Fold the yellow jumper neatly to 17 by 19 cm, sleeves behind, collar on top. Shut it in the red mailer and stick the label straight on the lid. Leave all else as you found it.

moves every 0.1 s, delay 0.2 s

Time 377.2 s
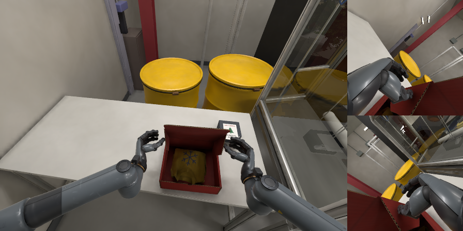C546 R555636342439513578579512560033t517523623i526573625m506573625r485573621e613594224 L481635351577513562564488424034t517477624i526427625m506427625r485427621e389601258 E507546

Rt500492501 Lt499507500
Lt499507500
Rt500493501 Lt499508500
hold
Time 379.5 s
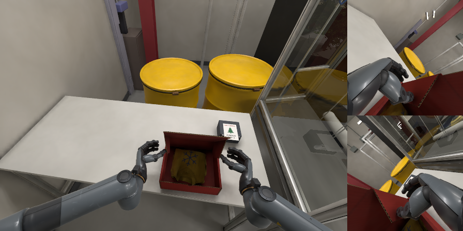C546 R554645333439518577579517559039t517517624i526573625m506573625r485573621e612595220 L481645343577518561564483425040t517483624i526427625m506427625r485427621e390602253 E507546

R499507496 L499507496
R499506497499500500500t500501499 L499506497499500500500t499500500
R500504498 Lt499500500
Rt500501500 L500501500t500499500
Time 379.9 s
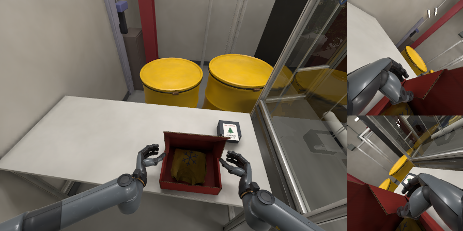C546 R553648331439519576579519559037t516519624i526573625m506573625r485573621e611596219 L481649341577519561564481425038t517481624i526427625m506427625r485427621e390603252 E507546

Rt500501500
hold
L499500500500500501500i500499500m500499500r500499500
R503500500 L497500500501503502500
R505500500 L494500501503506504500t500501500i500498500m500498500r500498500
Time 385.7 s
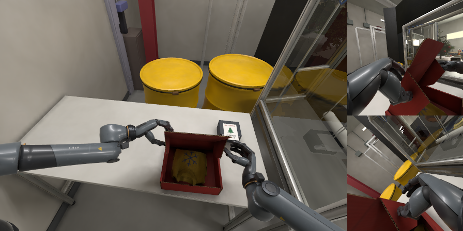C546 R556638338440514579580513559036t517520624i526573625m506573625r485573621e613594221 L490633349573568491447548430039t516481623i526425625m506426624r485431621e384571285 E507546

R499504496 L500504495503500500500
R499504496499500500500 L500504495503500500500
R499504496 L500505495504500499500
R499504496499500500500 L500504495504500499500
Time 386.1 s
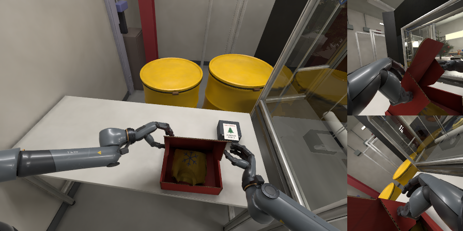C546 R556640336440515578580514559036t517520624i526573625m506573625r485573621e613594220 L490634347573568494447552433040t516482623i526425625m506426624r485431621e384574283 E507546

R498504496498500501500 L500504495503500499500
R499504497 L501504495503500499500
R499505497499500500500 L501504495503500499500
R499505496 L500504495503500500500
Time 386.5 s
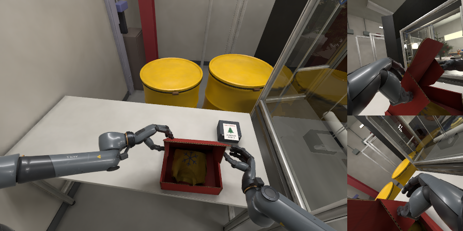C546 R556641334440516578580516559036t517520623i526573625m506573625r485573621e613594219 L490636345574567498447556436040t516482623i526425625m506426624r485431621e383577280 E507546

R499504496499500500500 L500505495504500500500
R499504497t499497501 L500505496504500499500
R499505497499500500500 L500505496503500499500
R499505497 L500505496503499499500
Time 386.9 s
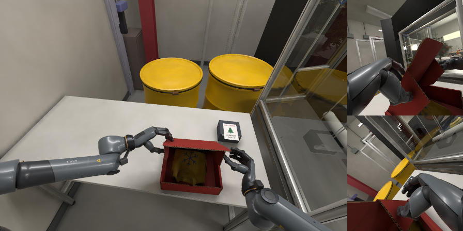C546 R556643333439517578580516558036t517520624i526573625m506573625r485573621e613594219 L489637344574567501448559439040t516482623i526424625m506426624r485431621e383579278 E507546

R499505498498500500500t499498500 L500504496503499499500
R499505498 L500504496504500500500
R499505498 L500505496504500500500
R499506497499501500500 L500505496503500499500
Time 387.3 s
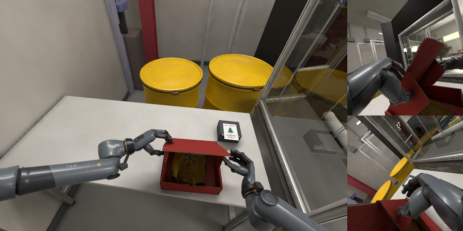C546 R555645332439518577579517558036t517520624i526573625m506573625r485573621e612594218 L489639342575566505448563442040t516482623i526424625m506426624r485431621e383582275 E507546

R499505497 L500505496503500499500
R499505497499500500500 L500505496503500500500
R499506498498500500500 L500505496504500500500
R499506498 L500505496504500499500
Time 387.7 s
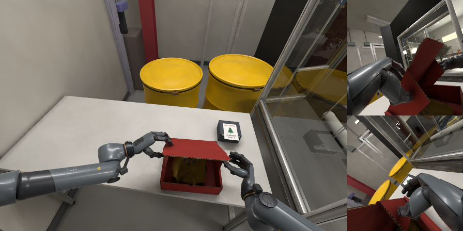C546 R555647330440519577580518558036t517520624i526573625m506573625r485573621e612594217 L489641340575565508449566445040t516482623i526424625m506426624r485431621e383584273 E507546

R499505498 L500505496503500499500
R499505497499500500500 L500505496503500499500
R499505498 L500505497504500499500
R499505498499500500500 L500505497503500500500
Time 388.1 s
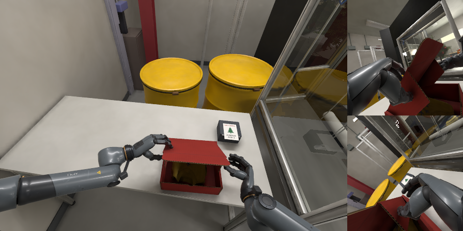C546 R555650329440520577580519557035t517521624i526573625m506573625r485573621e612595217 L489643339576564511449569448040t516482623i526424625m506426624r485431621e383586272 E507546

R499506498499500500500 L500506497503500500500
R499506498 L500506496503499499500
R499505498499500500500t500497500 L500505497504499499500
R499505498498500500500 L501505497503500499500
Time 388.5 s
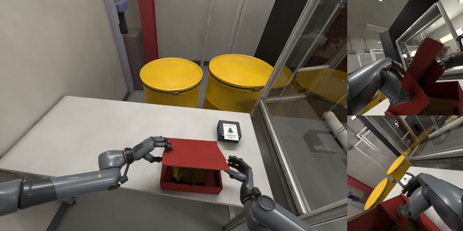C546 R555652328439521577579520557035t517521624i526573625m506573625r485573621e611596217 L488645337576563515450572452041t516482623i526424625m506426624r485431621e384588270 E507546

R500506498t500496500 L501506497503500500500
R500506498499500500500 L500506497503500500500
R499505498 L500505497504500499500
R499505498499500500500 L501505497504500499500
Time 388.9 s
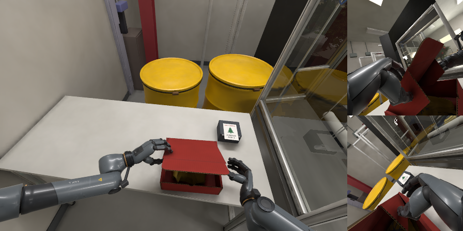C546 R555654327439522576579521557036t517520623i526573625m506573625r485573621e611596216 L488647336576562518450574455041t517482623i526424625m506426624r485431621e384590268 E507546

R499506498 L500506497503500500500
R499505499499500500500 L500506497503500500500
R499505499498501500500 L500506497503500499500
R499505499 L501505498503500499500
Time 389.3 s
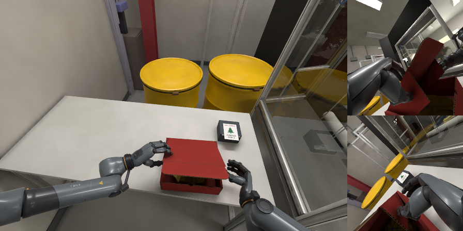C546 R555657326439523576579522557036t517520623i526573625m506573625r485573621e610596216 L488649335577561521451577459041t517482623i526424625m506426624r485431621e385592267 E507546

R499506499499500500500 L501505498503500499500
R499506499 L500506497504500500500
R499505499499500500500t499497501 L500506497504500500500
R499505499 L500506498503500499500
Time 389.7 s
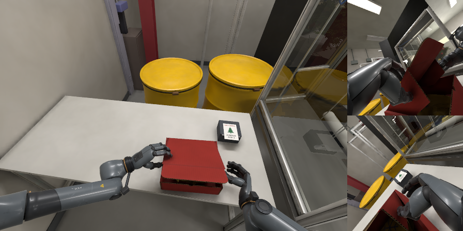C546 R555659325439525576579523556036t517520623i526573625m506573625r485573621e610597216 L488652334577559524451579464041t516482623i526424625m506426624r485431621e386594266 E507546

R499506500499500500500 L500506498503500499500
R499506500 L500505498503500499500
R499503500499500500500 L500504499502500500500
hold
